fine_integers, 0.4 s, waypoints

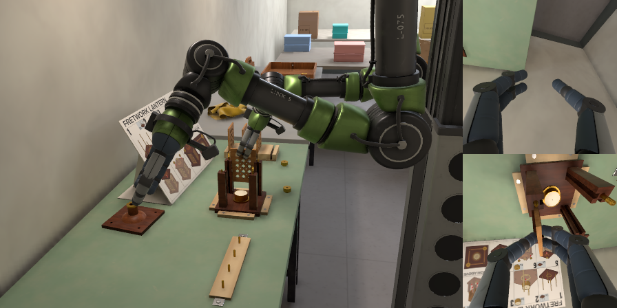R 394 -245 936, 40 9 -91, -5 100 8, 1, tips 0 -11 144, 12 8 146, -12 8 146. L 444 355 1104, 46 17 -87, -20 98 9, 40, tips 0 29 145, 12 -28 146, -12 -28 146. Base. Camera 135 976 1441, 22 -90 -38, -97 -23 -3
39448,-24517,93613,-389,27271,1244,142,0,-1057,14436,1152,791,14642,-1152,800,14612,44425,35543,110387,-2314,26256,1817,3965,0,2880,14536,1152,-2795,14647,-1152,-2794,14626,0,0,0

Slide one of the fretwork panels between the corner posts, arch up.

39422,-24546,89579,-401,27354,1177,0,0,-357,14236,1151,-8,14242,-1151,110,14317,44425,35549,110383,-2311,26258,1826,3991,0,2872,14530,1151,-2821,14635,-1151,-2804,14620,11,-14,1
